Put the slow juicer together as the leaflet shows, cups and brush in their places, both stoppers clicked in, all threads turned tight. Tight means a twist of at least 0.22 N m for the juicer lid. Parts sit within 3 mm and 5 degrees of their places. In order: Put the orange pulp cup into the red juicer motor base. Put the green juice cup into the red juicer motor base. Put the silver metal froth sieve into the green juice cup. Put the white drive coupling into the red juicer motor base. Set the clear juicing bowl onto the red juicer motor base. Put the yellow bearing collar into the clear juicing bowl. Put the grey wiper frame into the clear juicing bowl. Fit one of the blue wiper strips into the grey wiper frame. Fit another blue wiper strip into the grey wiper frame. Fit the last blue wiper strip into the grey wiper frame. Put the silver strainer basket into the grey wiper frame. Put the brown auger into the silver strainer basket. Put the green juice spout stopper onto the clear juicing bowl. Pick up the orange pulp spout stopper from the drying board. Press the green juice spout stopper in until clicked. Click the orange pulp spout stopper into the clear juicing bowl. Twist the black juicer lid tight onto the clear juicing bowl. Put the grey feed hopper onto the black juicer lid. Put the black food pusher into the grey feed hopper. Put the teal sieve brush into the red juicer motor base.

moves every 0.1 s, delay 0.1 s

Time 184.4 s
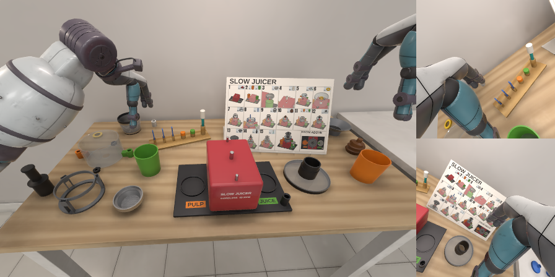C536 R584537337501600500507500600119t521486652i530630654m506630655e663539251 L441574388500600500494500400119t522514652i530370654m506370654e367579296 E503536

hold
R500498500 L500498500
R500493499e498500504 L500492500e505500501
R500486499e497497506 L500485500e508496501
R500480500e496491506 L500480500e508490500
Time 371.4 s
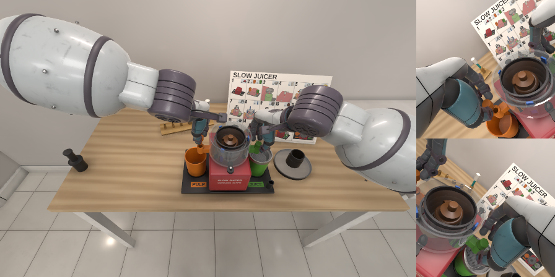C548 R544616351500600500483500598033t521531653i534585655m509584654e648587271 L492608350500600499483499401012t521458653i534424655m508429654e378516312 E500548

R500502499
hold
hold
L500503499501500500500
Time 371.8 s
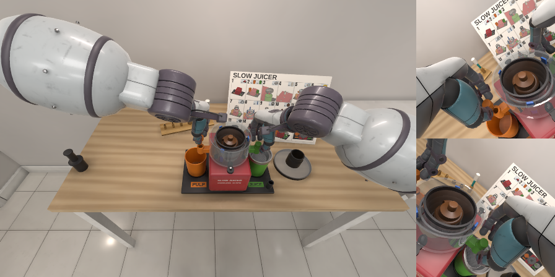C548 R544617351500600500483500598033t521531653i534585655m509584654e649587271 L492608351500600499483499401012t521458653i534424655m508429654e378516312 E500548

L500506498502500500500
L500508498503500499500
L500508499503500499500
L500510499
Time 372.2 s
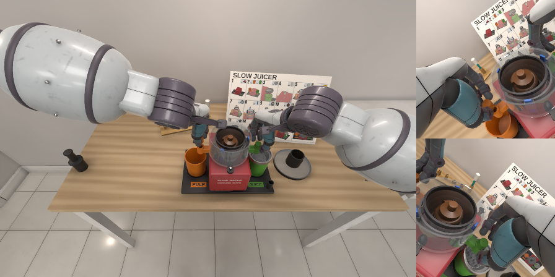C548 R544617351500600500483500598033t521531653i534585655m509584654e648587271 L492611350501600502483502401012t521458653i534424655m508429654e378518313 E500548

L500512500
L500512500
L500510500
L500506500
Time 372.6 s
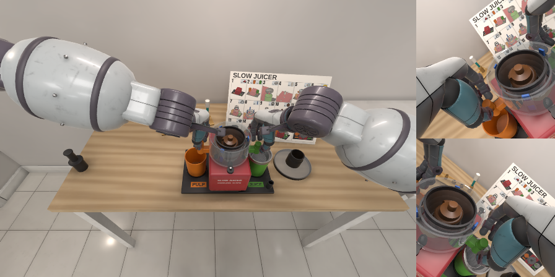C548 R544617351500600500483500598033t521531653i534585655m509584654e648587271 L492615350501600502483503401012t521458653i534424655m508429654e378522314 E500548

hold
Lt499491497i499505498
Lt499492498
Rt500502500i500497500m500498500 Lt500490497m500506497
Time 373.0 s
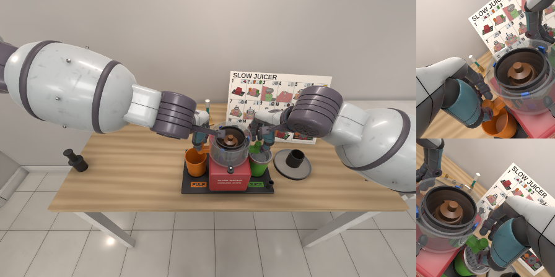C548 R544617351500600500483500598033t521531653i534585655m509584654e649587271 L492616350501600503483503401011t521458653i534424654m508429654e378523314 E500548

Rt500506500i500494500m500495500 Lt501484495i499508498m500509496
Lt501482494i498509497m500510495
Rt500505500i499494500m500495500 Lt501482494
Rt500504500i499494500m500495500 Li498509497
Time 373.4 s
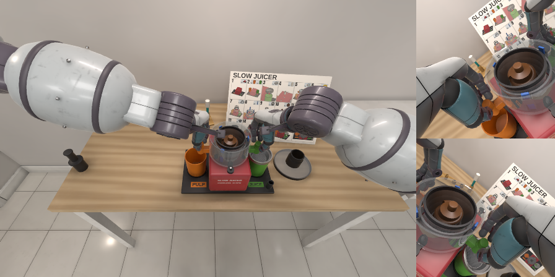C548 R544617351500600500483500598023t522537653i534579655m509579655e649587271 L492616350501600502483503401011t520458652i534425654m509429654e378523314 E500548

Rt500504500i500494500m500495500 Lt502480494i499510497m499511495
Rt500504500i500499499m500495500 Lt501482494i499509497m499510495
Rt500504500i500500499m500495500
Rt500499500m500495500
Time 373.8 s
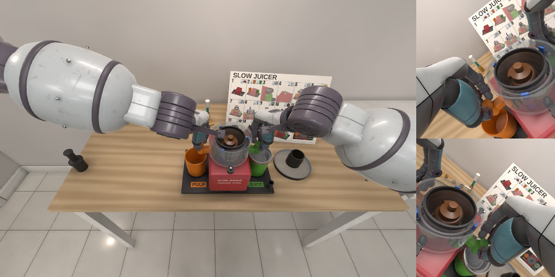C548 R544617351500600500483500598015t522540653i534576655m509573655e648587271 L492616350501600503483503401010t520457653i534425654m508429654e378523314 E500548

Rt500501500i500498500m500499500
Rt501511496i499493498m500496497
Rt502521493i498489497m500492495
R500501500t502521493 L500501499
R500504500i498490497 L500504500e502499501
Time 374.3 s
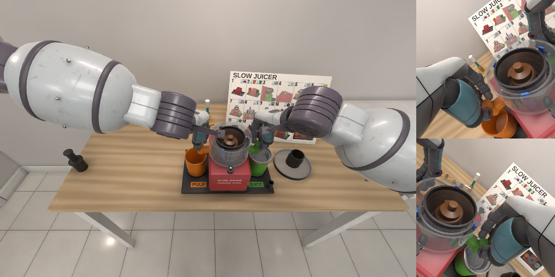C548 R544617351500600500483500598011t522542653i534575655m509571654e648587271 L492616350501600503483503401010t520457652i534425654m508429654e378523314 E500548

R500508500 L500508500
R500512500t502522492i498489496m499491496 L501511500t503480493i498511496m500512494
R500516500t502525491i498487495m499489495 L501514500t503477492i498512496m500513494
R500520500t503527490i498486495m499488495 L500518500t504474490i497513496
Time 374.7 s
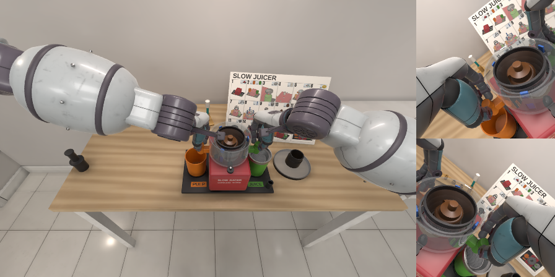C548 R544618352500600502483498598010t521543652i534575654m509571653e649587272 L492618351501600503483504401009t520457652i534425654m509429654e379524316 E500548

R500522501 L501520499
R500522501 L501521500
R500520501 L501520500t504474490
R500516501 L501515500
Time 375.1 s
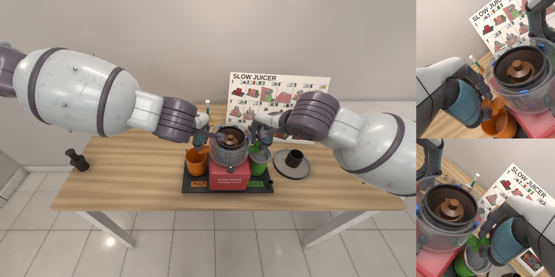C547 R545619353500600503483497598009t521544652i535574654m509571653e649588272 L492619352501600505483505402009t520457652i534425654m509429653e379525317 E500548

R500511501 L501510500e501502501
R500506501 L501505500e500497500
R500502501 L501501500
R500501501 L501501500
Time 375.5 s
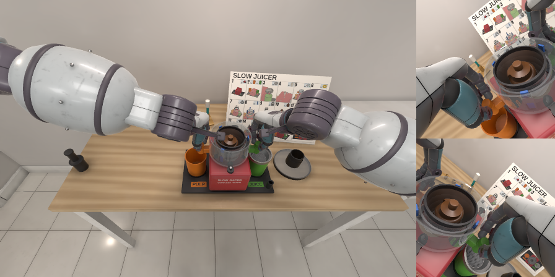C548 R544618351500600501483499598009t521543652i535575654m509571653e649587271 L492618351501600503483503401010t520457652i534425654m509429654e379523315 E500548

L501501500
hold
hold
hold
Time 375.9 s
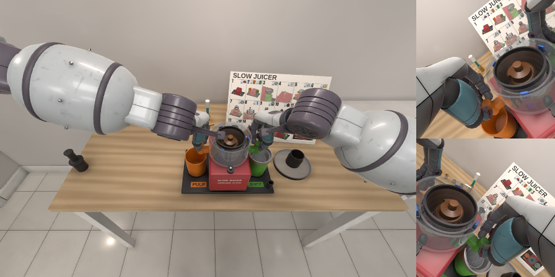C548 R544618351501600501483499598009t521543652i535575654m509571654e649587271 L492618350501600503483503401010t521457652i534425654m509429654e379523315 E500548

Rt502521493i497489497m499491496 Lt503480493i498510496m499511495
Rt501514496i497493498m500494498 Lt502487496i499507498m499508497
R500501500t501510497i498495498m500496498 L501501500t501491498i499505499m499506498
R500499500t501507498i499496499m500498499 L501498500t501493498i499504499m500504498
R500498500t501506498i499496499m500499499 L500496500t501495499i499503499m500503499
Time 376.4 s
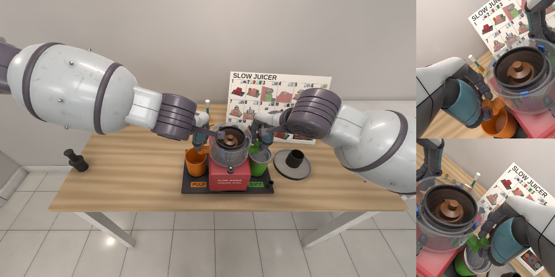C548 R544618351501600501483499598010t521543653i534575655m508571654e649587271 L492618350501600503483503401011t521457652i534424655m509429654e379523315 E500548

R500496500t501504499i499497499 L500496499t501496499i499502499
R500494500t500503499m501499499 Lt500498499i500502499m500502499
Rm501499500 Lm500501499
Rt500502499i499498499 Lt499498500i500502500
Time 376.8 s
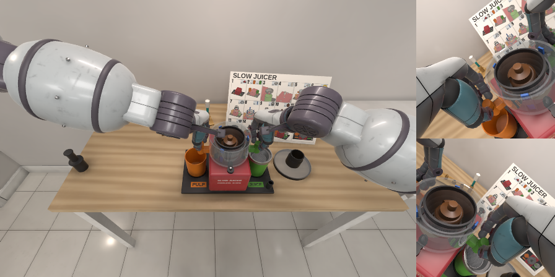C548 R544617351500600500483500598012t521542653i534576655m509571654e648587271 L492616350501600503483503401012t521459653i534424655m509429654e379522314 E500548

Rt500502500i499498500m500500501 Li499501500m500501500
hold
Lt500498500
Rm500499499
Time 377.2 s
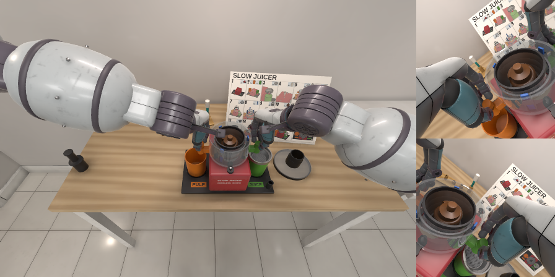C548 R544616351500600500483500598013t521541653i534576655m509572655e648587271 L492616350501600503483503401013t521459653i534424655m509429654e378522314 E500548

Lt500498499
hold
Rt500501500i500499500 Lt500496498
Ri500499500 Lt500492498i500504499m500503499
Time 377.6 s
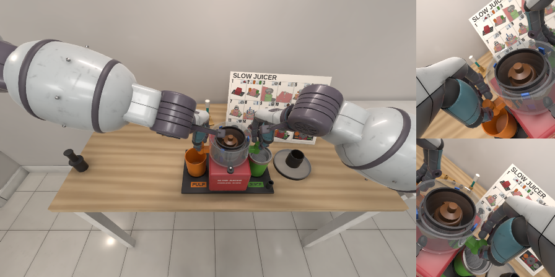C548 R544616351500600500483500598012t521541653i534576655m509572654e648587271 L492616350501600503483503401013t521459653i534423655m509429654e378522314 E500548

R500500500t500499500i500501500m500501500 L500500500t500488497i499506498m500505498
Lt500488497
Rt500499500i500502500m500502501 Li499507498m500506497
Rt500498500 Lt500491498i499505499m500505498
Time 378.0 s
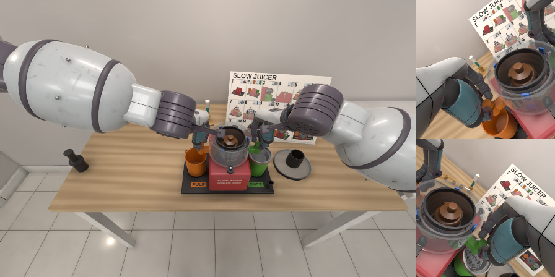C548 R544616351500600500483500598014t521540653i534577655m509572654e648587272 L492616350501600503483503401011t521458653i534424655m509429654e379522314 E500548

Rt500496500i500504500m500504500 Lt500492498
Rt500493500i500506500m500509500
Rt500493500i500507500m500510500
Ri500504500
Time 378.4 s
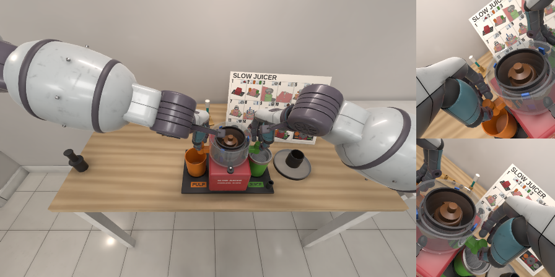C548 R544616351500600500483500598022t521536653i534581655m509577655e648587272 L492616350501600503483503401011t521458653i534424655m509429655e378522314 E500548

hold
hold
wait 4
L500499500
R500502500 L500495500
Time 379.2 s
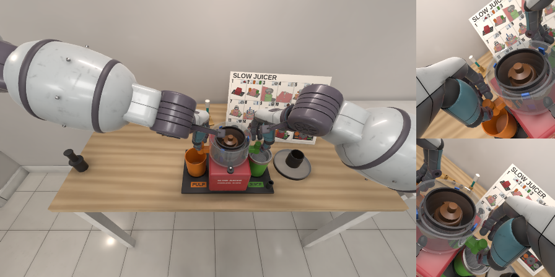C548 R544616351500600500483500598032t521532653i534585655m509584655e648587272 L492616350501600502483503401011t521458653i534424655m509429655e379522314 E500548

R500504500 L500491500
L500489500
L500488500e501490498
L500488500
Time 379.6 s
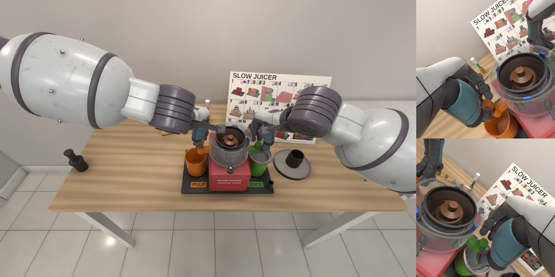C548 R544617351500600500483500598032t521532653i534585655m509584655e648587271 L492612350501600503483503401011t521458653i534424655m509429655e378520313 E500548

L500489500
R500499500 L500493500
hold
hold
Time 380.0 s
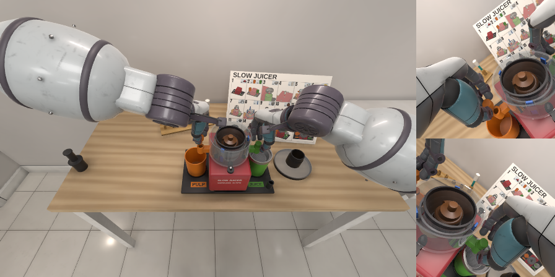C548 R544616351500600500483500598032t521532653i534585655m509584655e648587271 L492608350501600503483503401011t521458653i534424655m509429655e378516312 E500548

hold
L500505500499500500500
L500510500498500500500
L500513500
L500513501
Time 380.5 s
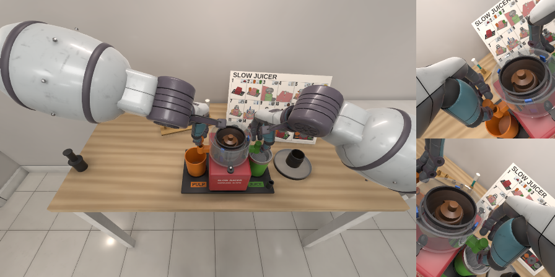C548 R544616351500600500483500598032t521532653i534585655m509584655e648587271 L492610350501600501483501401011t521458653i534424655m509429655e378518313 E500548

L500513500e500506502
L500511500e501504502
L500507500e500503501
Le500503501
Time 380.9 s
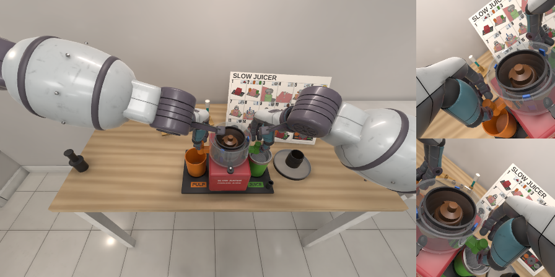C548 R544617351500600501483499598032t521532653i534585655m509584655e648587271 L492616351501600501483501401011t521458653i534424655m509429655e379521314 E500548

Lt499491497m500506497
Lt500490497
Lt500489497i499506498
Rt501503500i500496500m500497500 Lt500485495i499508497m499508496
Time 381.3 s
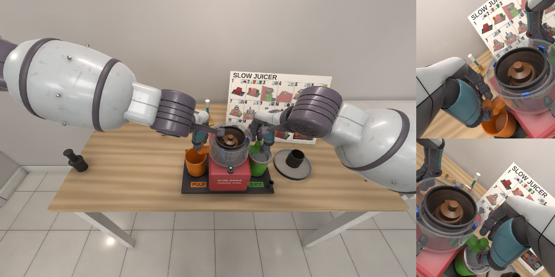C548 R544617351500600500483500598032t521532653i534585655m509584655e648587271 L492616350501600501483501401011t520458653i534424655m509429655e379522314 E500548

Rt501506500i500493500m500494500 Lt502476491i498512496m499513494
Ri500493500 Lt503471488i497515495m498515492
Rt500505500i500493500m500494500 Lt503473490i497514496m499515493
Rt500504500i500493500m500494500 Lt502478492i497512496m499513494
